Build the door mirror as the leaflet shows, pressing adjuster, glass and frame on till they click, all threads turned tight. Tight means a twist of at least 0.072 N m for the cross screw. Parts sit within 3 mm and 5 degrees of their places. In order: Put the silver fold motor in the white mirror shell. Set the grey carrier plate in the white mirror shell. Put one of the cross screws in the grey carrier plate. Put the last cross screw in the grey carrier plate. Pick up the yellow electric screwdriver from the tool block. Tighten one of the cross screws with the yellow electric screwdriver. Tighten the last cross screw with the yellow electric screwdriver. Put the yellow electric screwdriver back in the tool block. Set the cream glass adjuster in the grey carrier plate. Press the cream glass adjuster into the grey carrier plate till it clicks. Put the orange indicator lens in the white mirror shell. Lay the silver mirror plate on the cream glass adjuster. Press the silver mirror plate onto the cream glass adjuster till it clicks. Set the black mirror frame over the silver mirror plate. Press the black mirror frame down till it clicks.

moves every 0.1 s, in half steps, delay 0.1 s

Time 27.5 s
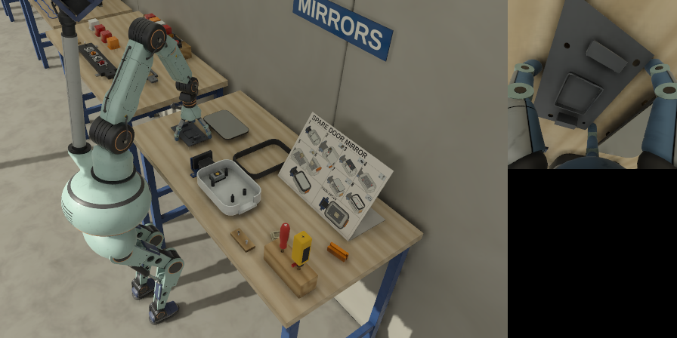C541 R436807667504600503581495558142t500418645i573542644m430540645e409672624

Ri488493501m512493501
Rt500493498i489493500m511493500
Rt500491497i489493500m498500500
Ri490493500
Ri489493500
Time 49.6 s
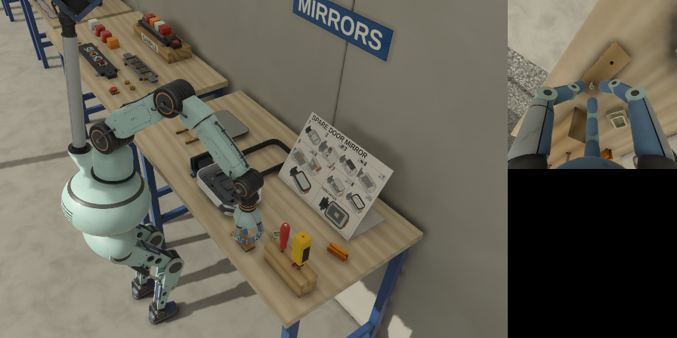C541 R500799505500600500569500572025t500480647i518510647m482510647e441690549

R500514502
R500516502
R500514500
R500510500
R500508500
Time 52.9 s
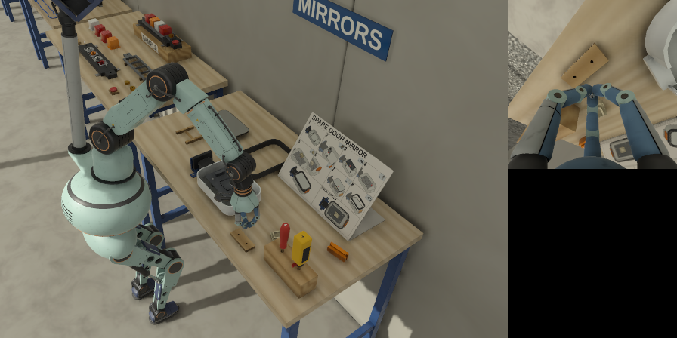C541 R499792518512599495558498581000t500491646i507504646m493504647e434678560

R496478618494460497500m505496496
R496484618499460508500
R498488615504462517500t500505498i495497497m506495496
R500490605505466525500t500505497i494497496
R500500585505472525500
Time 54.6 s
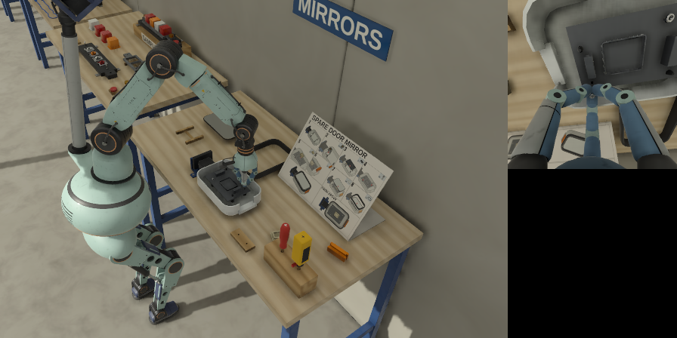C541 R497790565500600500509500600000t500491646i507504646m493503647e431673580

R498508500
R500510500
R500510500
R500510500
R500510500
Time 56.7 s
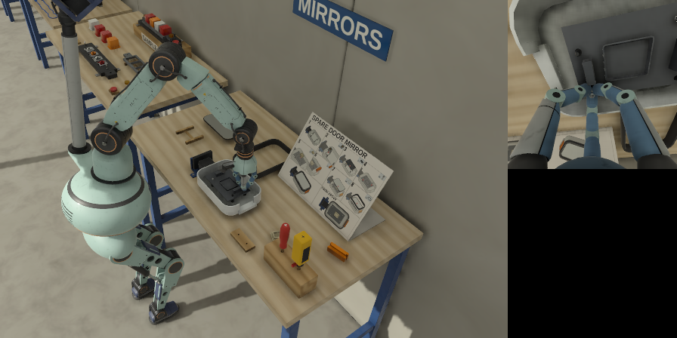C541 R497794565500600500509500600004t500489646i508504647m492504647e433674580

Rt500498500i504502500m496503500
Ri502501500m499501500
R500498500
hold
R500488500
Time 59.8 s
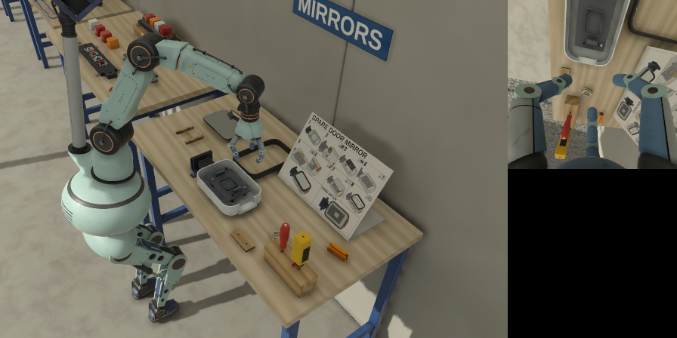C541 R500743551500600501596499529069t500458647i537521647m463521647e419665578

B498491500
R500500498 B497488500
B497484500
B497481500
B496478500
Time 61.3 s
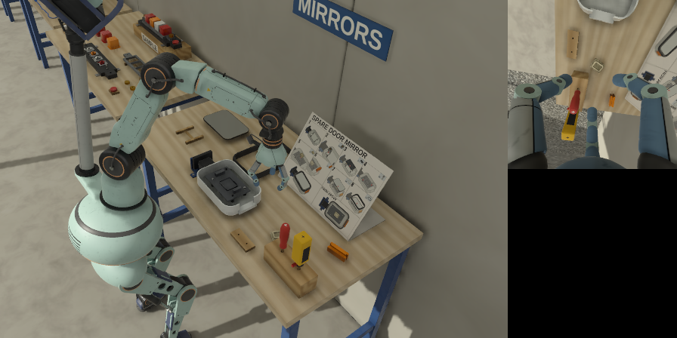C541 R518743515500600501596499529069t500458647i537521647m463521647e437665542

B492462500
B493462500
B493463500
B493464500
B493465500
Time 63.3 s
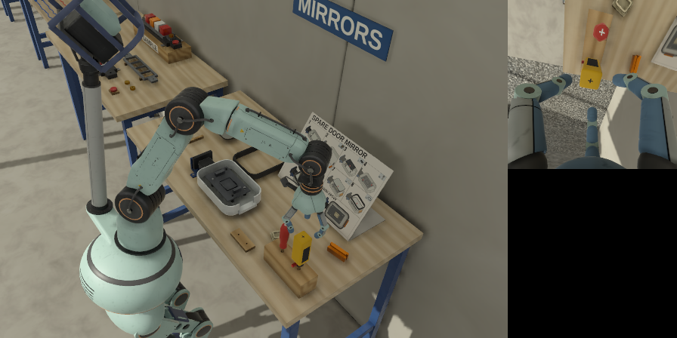C541 R541743469500600501596499529069t500458647i537521647m463521647e460665496

R500514498
R500526500
R500528500
R500522500
R500512500
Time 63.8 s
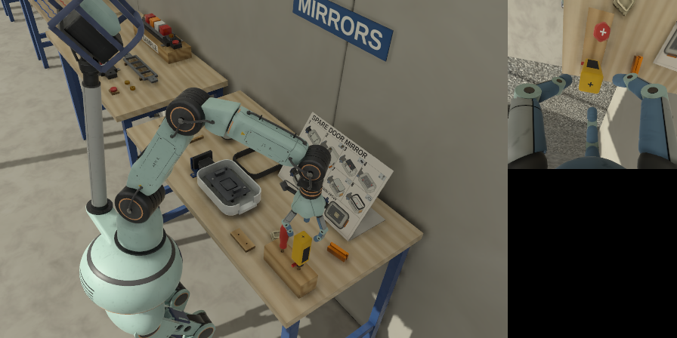C541 R541747468500600501596500529069t500458647i537521647m463521647e461666495

R500506500
hold
hold
hold
R498516500498502500500
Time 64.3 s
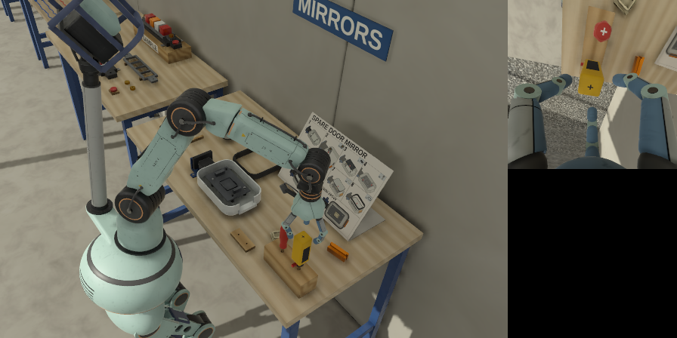C541 R541749468500600501596499529069t500458647i537521647m463521647e461666495

R498532498
R500546498
R500554498
R500558500
R498558500
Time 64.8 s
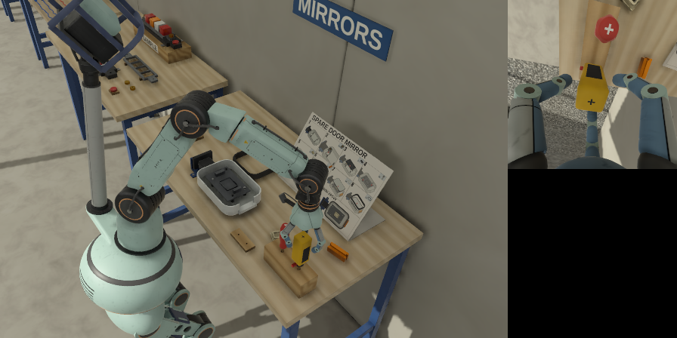C541 R541760468500600500596500528069t500458647i537521647m463521647e463667495

R498556500
R500550500
R500540500
R500528500
R500520500
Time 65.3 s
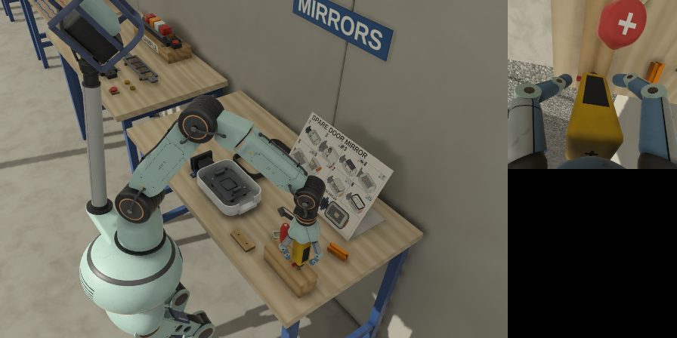C541 R541774468500600500596500528069t500458647i537521647m463521647e468670494

R500516500
R500510500
hold
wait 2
Rt500512500i490494500m511494500
hold
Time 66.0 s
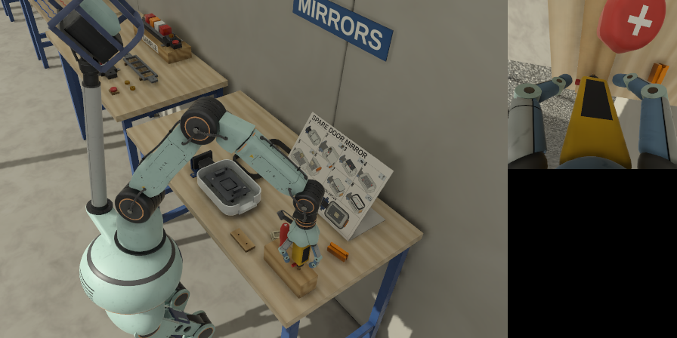C541 R541776468501600500596500528069t500458647i537521647m463521647e469671493

Rt500512500i490494500m511494500
Rt500512500i489494500m511494500
Rt500512500i501501500m511494500
Rt500501499i498499499m503498499
Rt500514493i479487490m518489490
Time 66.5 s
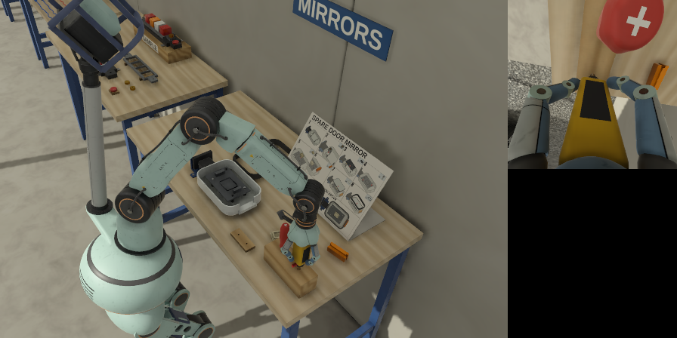C541 R541776468501600500596499528044t500472648i529517648m475514648e469671493

Rt500525486i462477477m532479477
Rt500527486i464479478m532481478
Rt500530484i461478475m535481475
Rt500533482i459475471m539480471
Rt500535479i456473466m542478466
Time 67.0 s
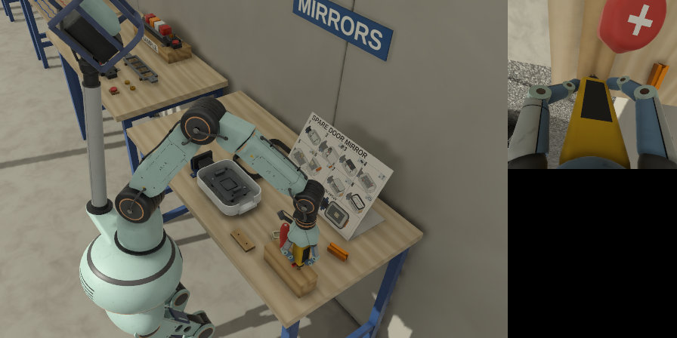C541 R541777468500600500596500528041t500473646i527516646m477512646e470671493

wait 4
R500496500500502500500
hold
hold
hold
R500486500
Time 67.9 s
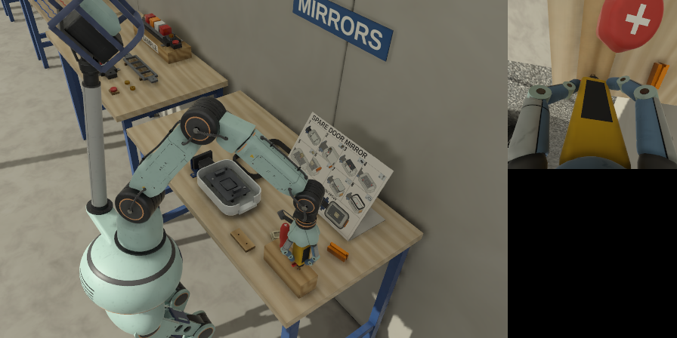C541 R541776468500600500596500527040t500474646i527516646m477513646e469671493

R500468502m542479466
R500446500
R500424500
R502400502
R501390508
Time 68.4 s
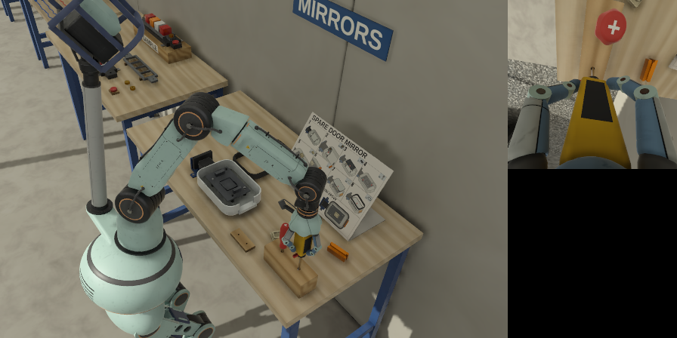C541 R541763468500600500596500527040t500474646i527516646m477513646e465668494

R497404542
R496430580
R497462608
R496486618
R494498618m542480467
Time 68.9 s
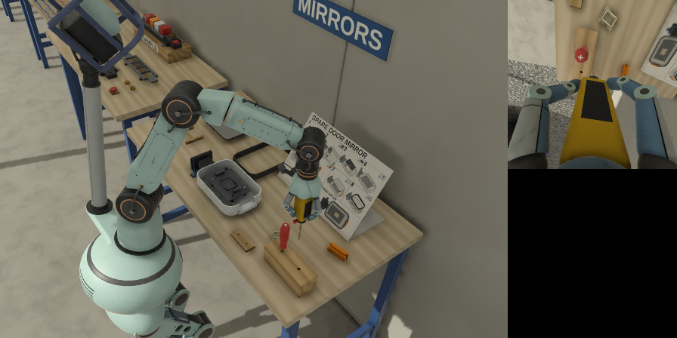C541 R540744487501600499596500527040t500474646i528516646m477513646e457664501

R490502620
R482504619
R474504620
R464504617
R456504612
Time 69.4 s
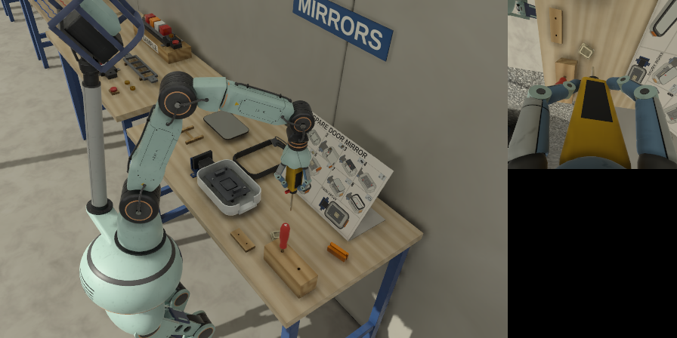C541 R535745519501600499596500527040t500474646i528516646m477513646e451662509

R445504606
R435504603
R426504596
R419506587
R412508580
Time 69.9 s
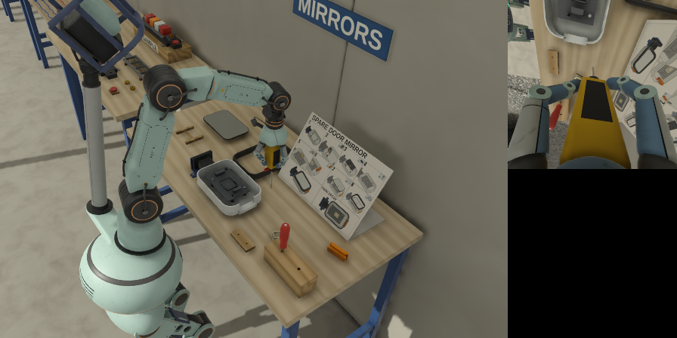C541 R517746547501600499596499527040t500474646i528516646m477513646e442659513

R405508573
R400508565
R396510558
R391512553
R389512549
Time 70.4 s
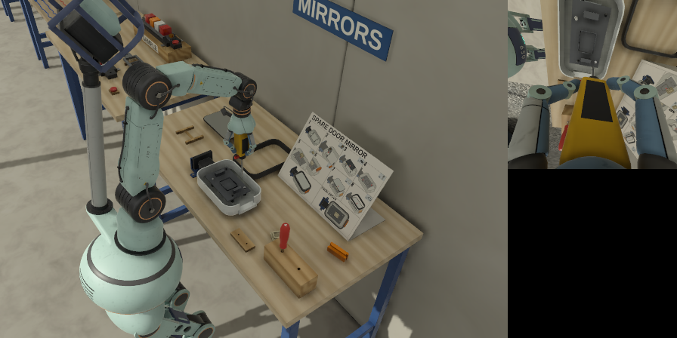C541 R490749565501600500596499527040t500474646i528516646m477513646e431656510

R398516544
R407522539
R430526528
R458526517t500534480i456472466m543481467
R479520508
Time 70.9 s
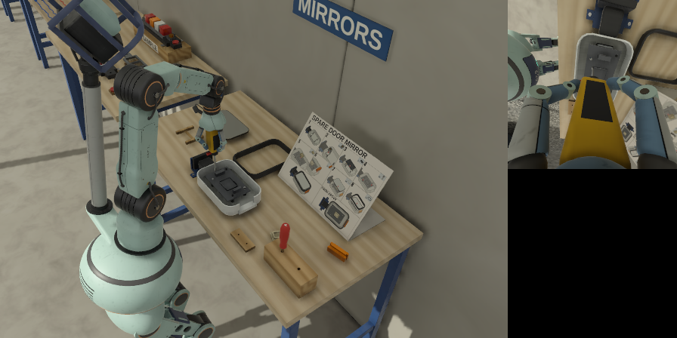C541 R466755575501600500596499527040t500474646i528516646m477513646e427655507

R494512503
R500506500
hold
hold
hold
hold
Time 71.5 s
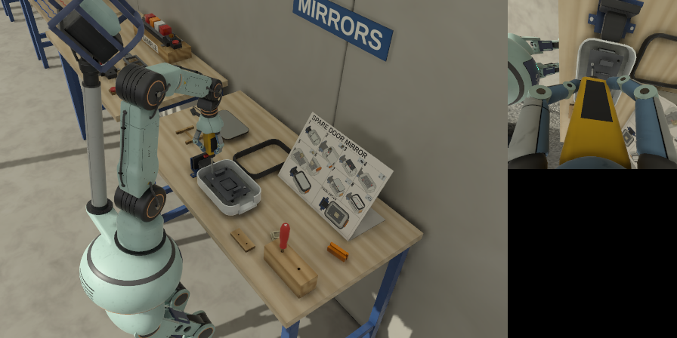C541 R465758576500600500596500527040t500474646i528516646m478514646e428656508

hold
R500500500
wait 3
R500502498
R500508498498498500500
R500512500
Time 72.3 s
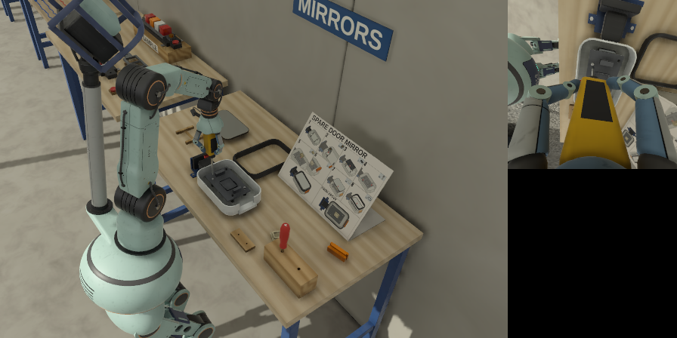C541 R465758576500600500596500527040t500474646i528516646m478514646e428656508

R500512500498500500500
R500514500
R500514500t501533481i456474467m542480468
R500512500
R500512498
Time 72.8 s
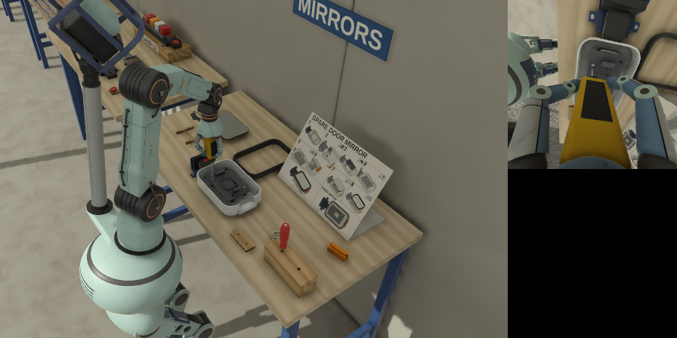C541 R465763576500600499596500528040t500474646i528516646m478514646e429656510

R498510498
R500508500
R500508500498500500500
hold
hold
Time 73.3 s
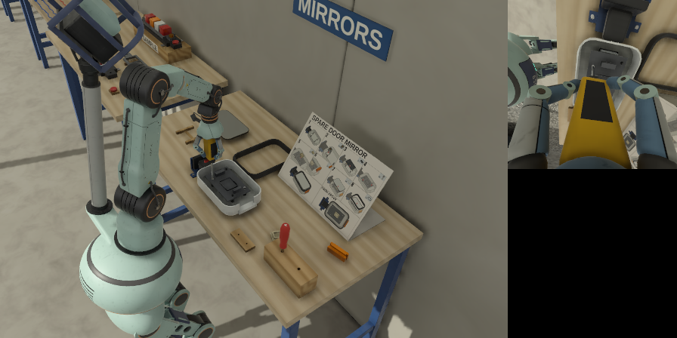C541 R465764576500600499596500528040t500474646i528516646m478513646e430656511

hold
hold
hold
hold
hold
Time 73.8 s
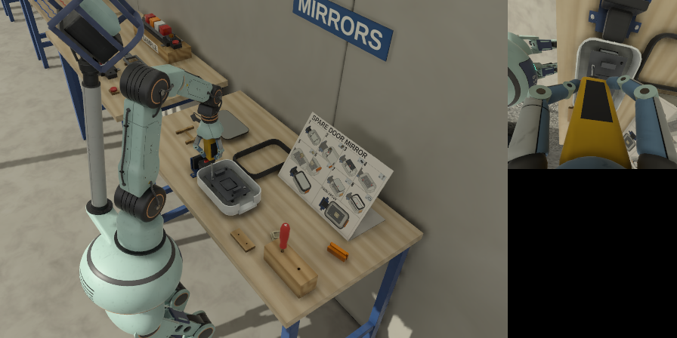C541 R465764576500600499596500528040t500474646i528516646m478513646e430656511

hold
hold
R500508498
hold
R500506498498502500500t501533481i455474467m541481469
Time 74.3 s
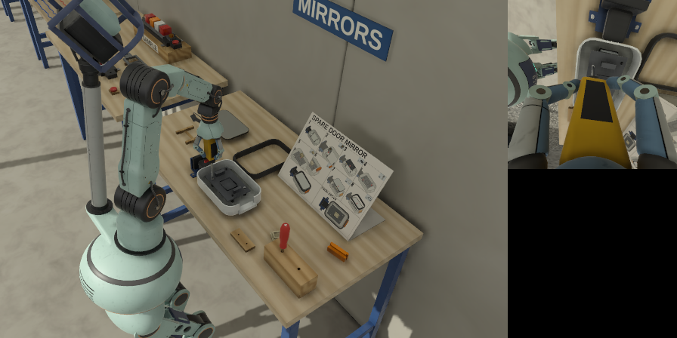C541 R465764576500600499596500528040t500474646i528516646m478513646e430656511

hold
hold
R500508498
hold
hold
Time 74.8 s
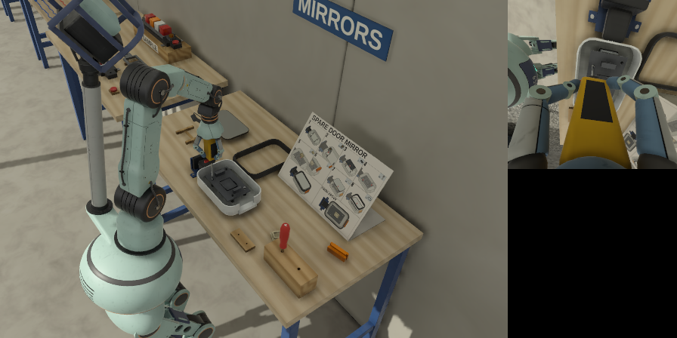C541 R465764576500600499596500527040t500474646i528516646m478514646e430656511

R500506498
hold
hold
R500508498500502500500
hold
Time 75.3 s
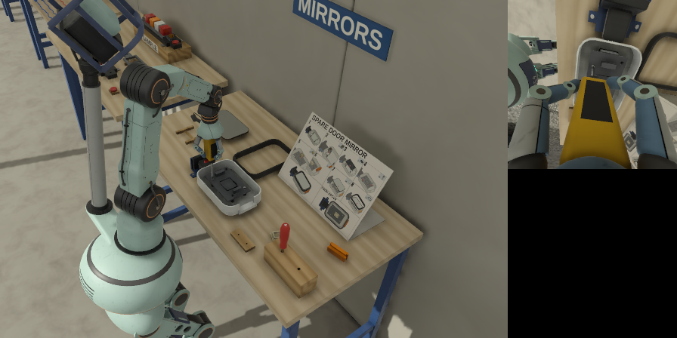C541 R465764576500600499596500527040t500474646i528516646m478514646e430656511

hold
R500506500
hold
R500506500498500500500
Rt501533481i455475466
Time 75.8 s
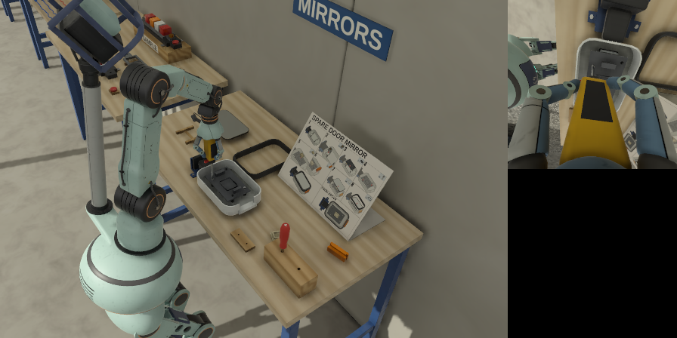C541 R465764576500600499597500526040t500474646i528516646m478514646e430656511

R500508498t501533481m540481469
Rt501533481
R500506498t501533482
R500506498498502500500t501533482m540481470
Rt501533482
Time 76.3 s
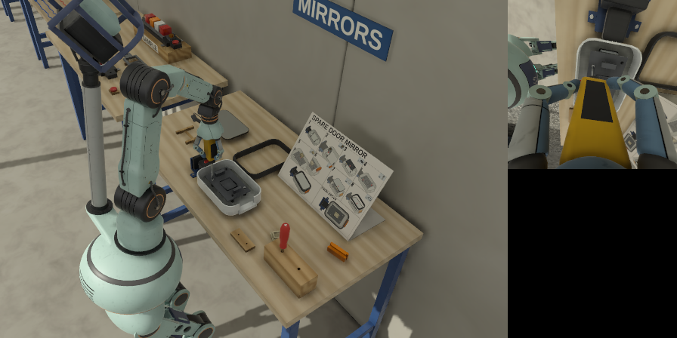C541 R465765576500600499597500526040t500474646i528516646m478514646e430656511

Rt501532482
R500508498t501532482
Rt501532482
Rt501532482
Rt501532482
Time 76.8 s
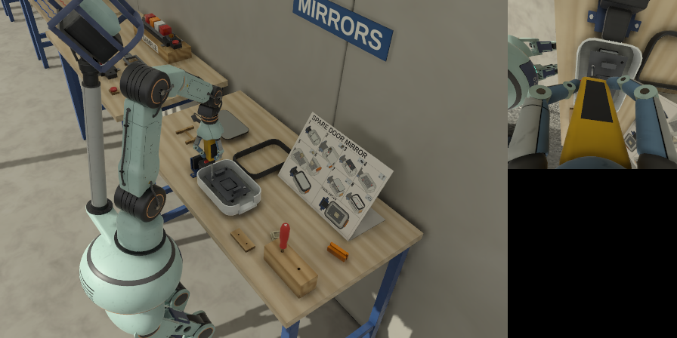C541 R465765576500600499597500525040t500474646i528516646m478513646e430656512

R500506498t501532482
Rt501532482
Rt501532482
R500508498498502500500t501532482
Rt501532482
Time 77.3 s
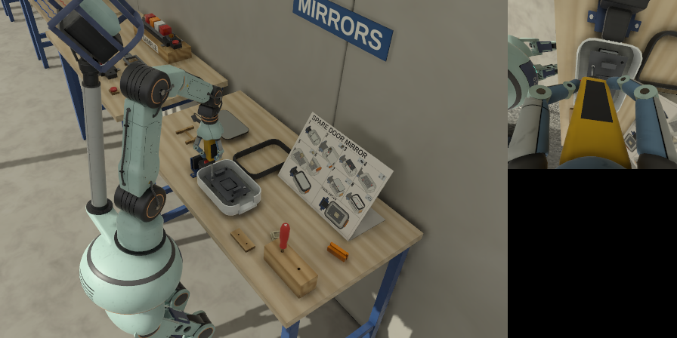C541 R465765576500600499597500525040t500474646i528516646m478513646e430656512

R500506498t501532482
Rt501532482
Rt501532482
R500508498t501532482
Rt501532482
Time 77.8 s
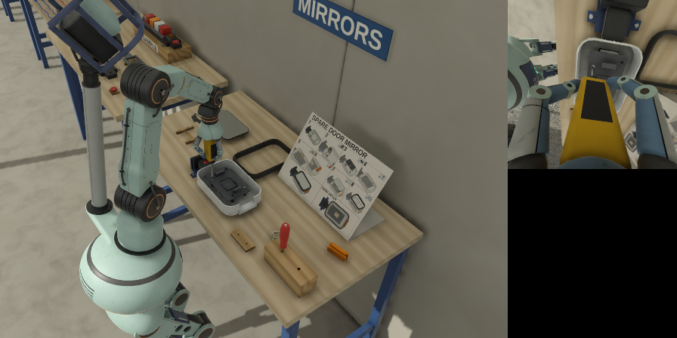C541 R465765576500600499597500525040t500474646i528516646m478514646e430656512

Rt502532482
Rt502532482
R500506500498502500500t502532482
Rt502532482m539481471
R500498500500500500500t502532482i454476466
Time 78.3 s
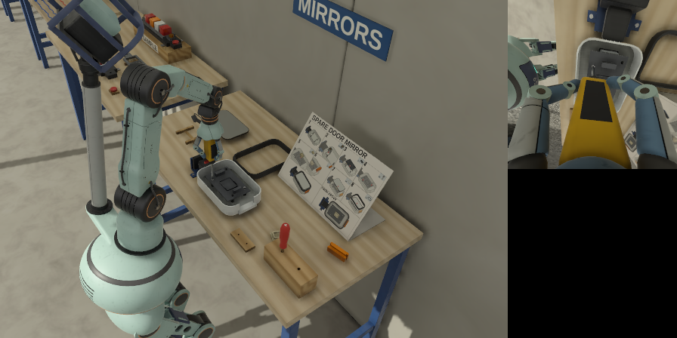C541 R465765576500600499597500525041t500474646i529515646m479515646e430656512

Rt502532482i453477466m538479471
Rt502532482i450479466m535477471
Rt502532482i447480463m531475473
Rt502532482m529473473
Rt502532482i446480462
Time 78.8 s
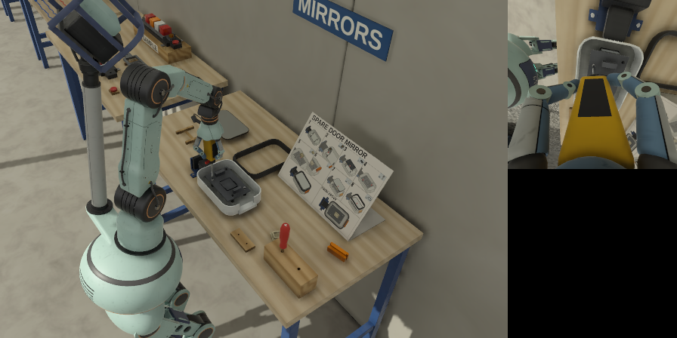C541 R465765575500600499597500526040t500474646i533513646m484518645e430656512

Rt502532482i445479459
Rt502532482i445478458
R500490502t502533482m531474473
R500478500t502533481i445479458m531473472
R510456497t502533481
R525432491t500535479i453475466m535473467
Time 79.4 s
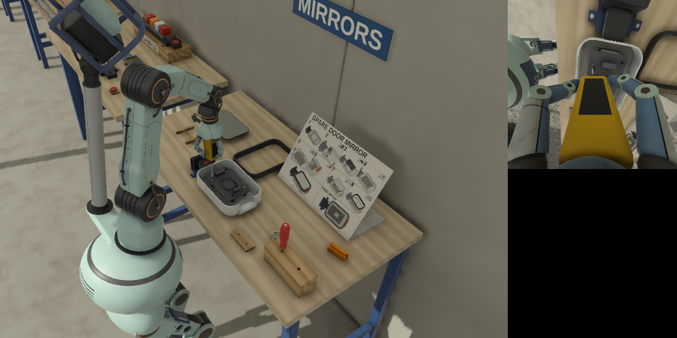C541 R465764576500600498597501526038t500473646i527516646m483516646e430656511

R555430474i461472469
R591468463i467469472m543480465
R609488461
R607496461
R583508466i464470469m540480466
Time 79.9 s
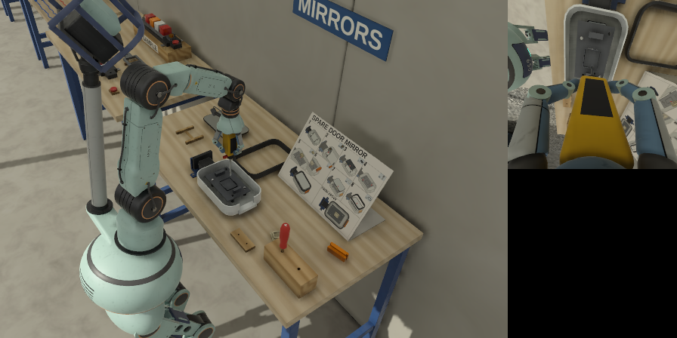C541 R486753568500600499597501525037t500473646i523518646m480513645e430656510

R551524478
R525528489i462470468m539479468
R508520497
R500510500
hold
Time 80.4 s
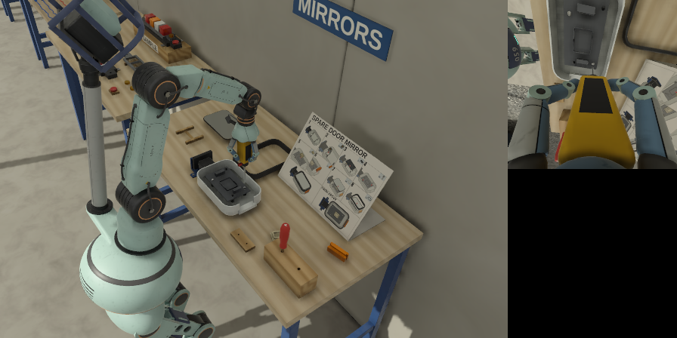C541 R496758564500600499597500525037t500473646i525517646m483514645e436658514

R500500500m536478469
hold
hold
R500500500502500500500
R500502498
R502504496502500500500
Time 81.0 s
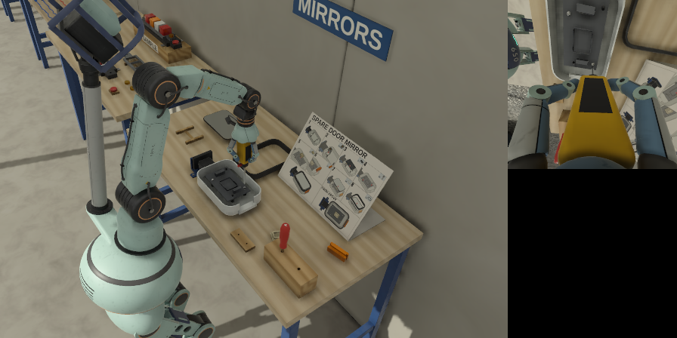C541 R496759564500600500597500525037t500473646i525516646m483514645e437658515

R502508496504500502500
R502512496506500503500i459472467m536479470
R502512496506500503500
R502512496
R500512498
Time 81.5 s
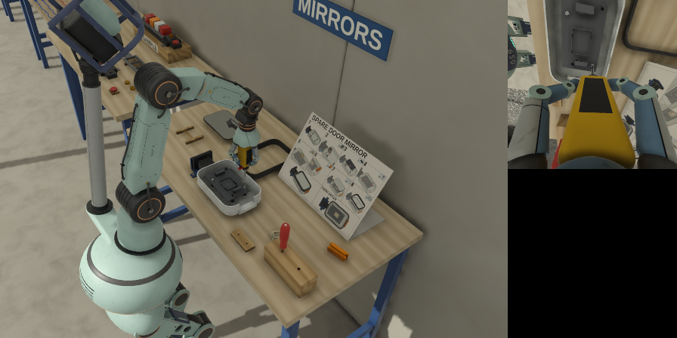C541 R497762563498600503597501525037t500473646i525517646m483514645e437658515

R500512500
R500510500
R500508500
hold
R500508500
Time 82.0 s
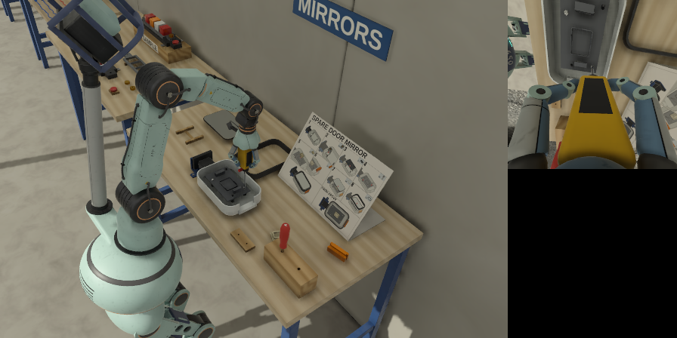C541 R497764563498600504597501525037t500473646i525517646m483514644e438659515

hold
hold
hold
hold
hold
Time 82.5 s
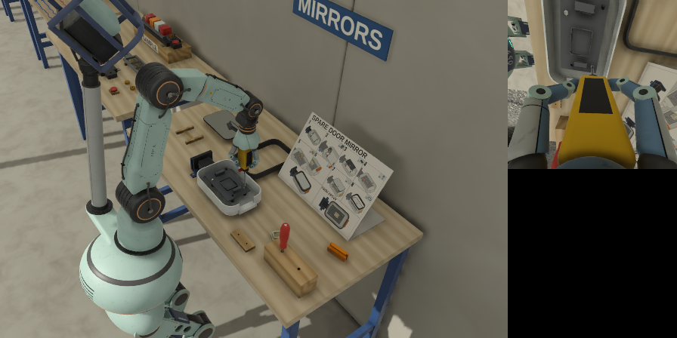C541 R497764563498600504597501525037t500473646i525517646m483514644e438659515

hold
hold
hold
hold
R500508500500502500500t500536478i460471467m536479471
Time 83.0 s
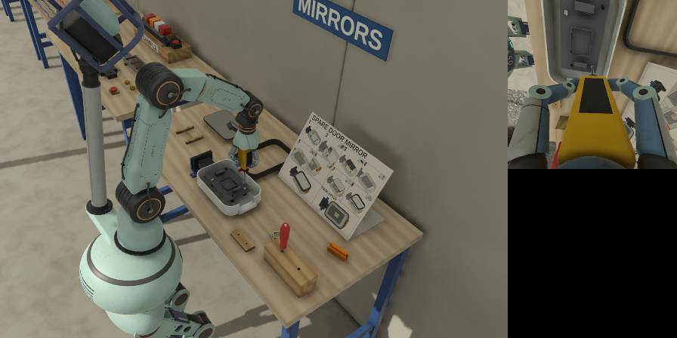C541 R497764563498600504597501525037t500473646i525517646m483514644e438659515

hold
R500506500
hold
hold
R500506500
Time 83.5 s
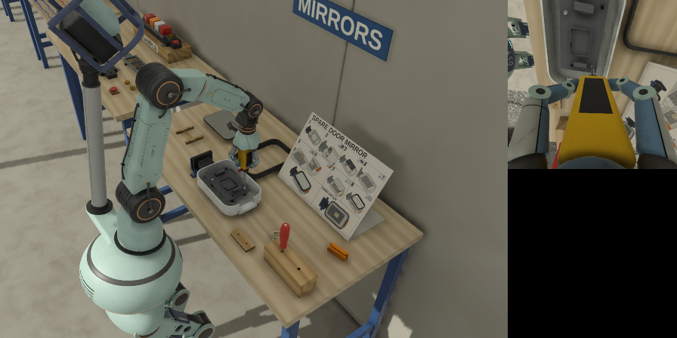C541 R497764563498600504597501524037t500473646i525516646m483514644e438659515

hold
R500508500
hold
hold
R500506500500502500500
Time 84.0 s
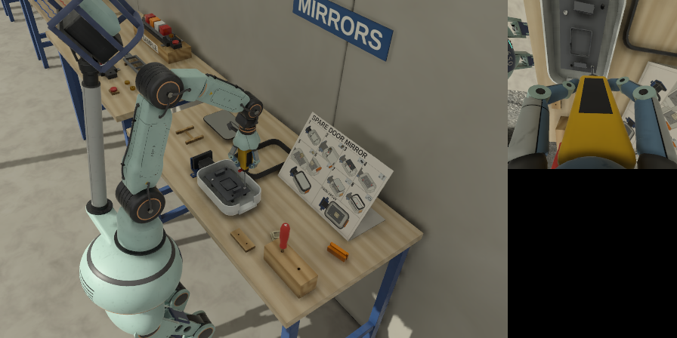C541 R497764563498600504597501524037t500473646i525516646m483514644e439659515

Rm536480472
hold
hold
R500508500
hold
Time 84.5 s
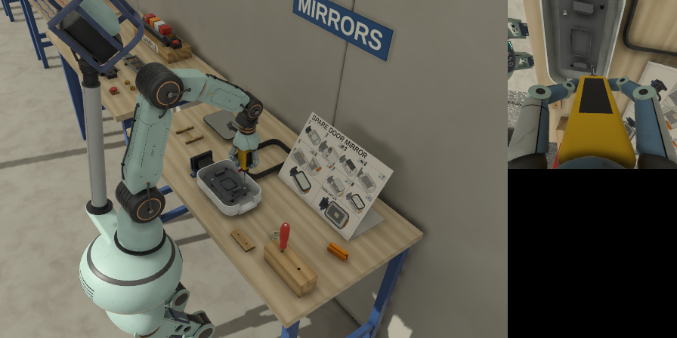C541 R497764563498600504597501523037t500473646i525516646m483515644e438659515

hold
hold
R500506500498502500500
hold
hold
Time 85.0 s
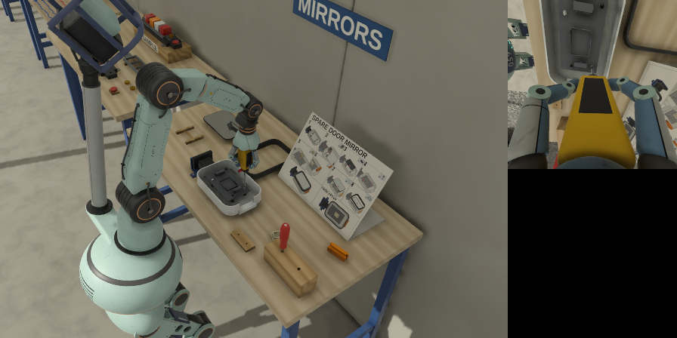C541 R497764563498600503597501523037t500473646i526516646m483515644e439659516

R500508500
hold
R500506500
hold
hold
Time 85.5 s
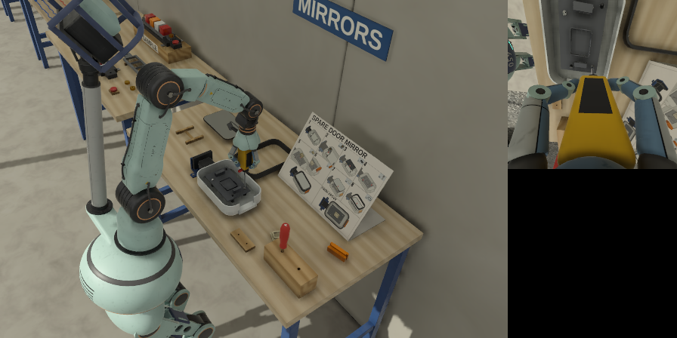C541 R497765563498600503597501523037t500473646i526516646m483515644e439659516

R500506500
R500508500500502500500
hold
hold
R500506500i459472466m535480473
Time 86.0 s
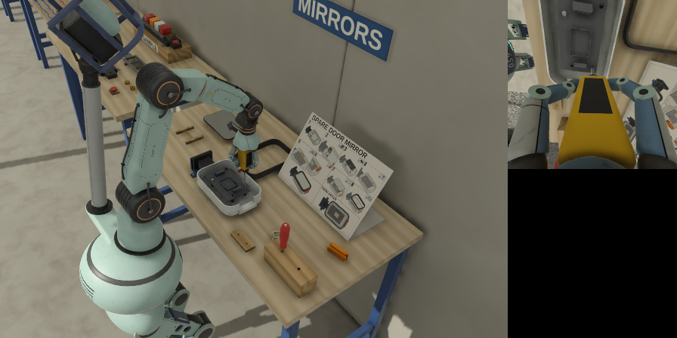C541 R497765563498600504598501522037t500473646i526516646m483515644e439659516

hold
hold
R500506500
R500508500
hold
